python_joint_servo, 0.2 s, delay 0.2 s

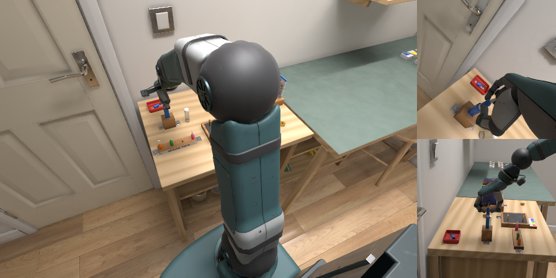R joints 6 13 107 23 0, 608 -46 928, 0 0 -100, 99 -11 0, 7, tips 18 32 106, 19 62 108, 6 45 69. Torso joints 474. Camera 7 132 1424, 56 -35 -75, -53 -85 0
arm.servo_j([0.112, 0.222, 1.872, 0.405, 0.003])
arm.gripper.move(0.007)
arm.move_thumb(0.018, 0.032, 0.106)
arm.move_index(0.019, 0.062, 0.108)
arm.move_middle(0.006, 0.045, 0.069)
torso.move(0.474)

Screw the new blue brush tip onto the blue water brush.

arm.gripper.move(0.000)
arm.move_thumb(0.010, 0.038, 0.106)
arm.move_index(0.026, 0.054, 0.107)
arm.move_middle(0.006, 0.045, 0.068)
